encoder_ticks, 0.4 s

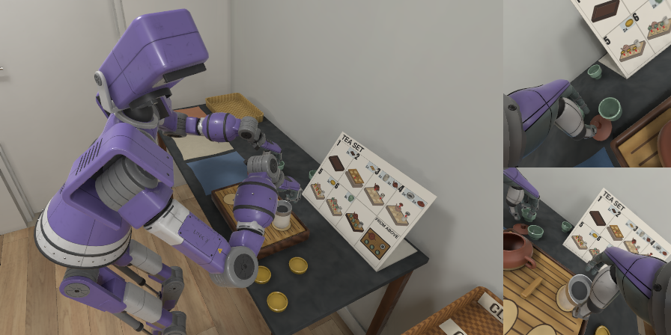R joints 65 19 -53 113 22 -90 41, 487 12 901, 0 0 -100, 94 33 0, 76, tips 15 1 124, 24 92 126, 6 93 126, -10 40 66. L joints 44 48 -25 102 30 -67 38, 532 314 830, 0 0 -100, -99 -16 0, 15, tips 15 -25 124, 15 -68 125, 6 -44 75, -10 -40 66. Torso joints 440. Base. Camera 185 -762 1636, 19 79 -59, 98 -21 3
2784,2266,1450,3330,2295,1025,2516,76,15,1,124,24,92,126,6,93,126,-10,40,66,2545,2595,1768,3208,2387,1285,2475,15,15,-25,124,15,-68,125,6,-44,75,-10,-40,66,440,0,0,2048

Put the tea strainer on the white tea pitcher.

2792,2353,1514,3374,2407,1048,2420,76,15,1,124,24,92,126,6,93,126,-10,40,66,2545,2595,1768,3208,2387,1285,2475,16,15,-25,124,15,-68,125,6,-44,74,-10,-40,66,440,0,0,2048
